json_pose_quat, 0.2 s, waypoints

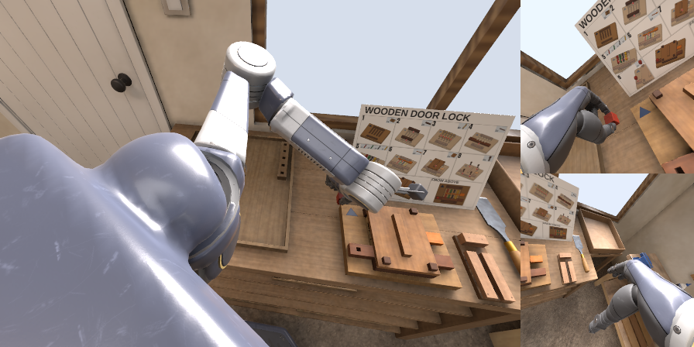R 530 -239 331, 0 0 -100, 100 0 0, 96, tips 15 -12 123, 21 106 124, 4 106 125, -13 107 122, -28 104 102. L 466 216 135, 4 3 -100, -69 -72 -5, 6, tips 16 -33 124, 16 -63 125, 7 -45 63, -10 -43 56, -22 -42 51. Base. Head 54 49. Camera 80 63 645, 38 53 -76, 81 -59 0
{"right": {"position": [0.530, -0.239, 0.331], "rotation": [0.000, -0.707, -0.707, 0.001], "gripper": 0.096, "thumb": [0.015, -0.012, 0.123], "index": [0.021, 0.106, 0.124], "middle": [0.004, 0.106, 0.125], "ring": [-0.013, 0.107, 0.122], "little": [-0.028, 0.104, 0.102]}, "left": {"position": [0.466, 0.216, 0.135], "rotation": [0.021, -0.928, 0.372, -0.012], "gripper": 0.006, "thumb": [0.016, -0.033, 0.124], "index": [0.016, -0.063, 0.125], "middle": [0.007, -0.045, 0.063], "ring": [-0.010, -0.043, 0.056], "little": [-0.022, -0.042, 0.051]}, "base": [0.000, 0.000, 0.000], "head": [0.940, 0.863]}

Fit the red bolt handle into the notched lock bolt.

{"right": {"position": [0.530, -0.240, 0.330], "rotation": [0.001, -0.707, -0.707, 0.001]}, "left": {"position": [0.450, 0.158, 0.133], "rotation": [0.019, -0.928, 0.372, -0.010], "gripper": 0.000, "thumb": [0.021, -0.073, 0.102], "index": [0.023, -0.022, 0.102], "middle": [0.007, -0.045, 0.062], "little": [-0.021, -0.041, 0.052]}, "head": [0.937, 0.863]}
